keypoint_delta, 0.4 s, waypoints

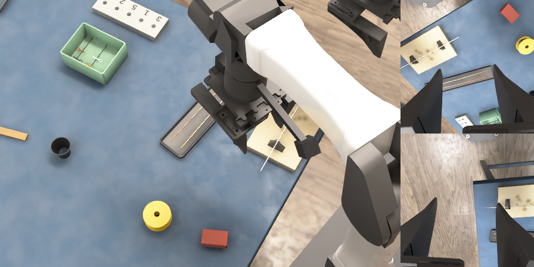R 277 927 612, 3 100 0, -67 2 -74, 75. L 54 878 415, -2 100 2, -80 -1 -61, 65. Camera 1882, -4 90 43, 100 4 0

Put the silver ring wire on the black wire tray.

R531493534498501498497499500 L524537553505501526499501475
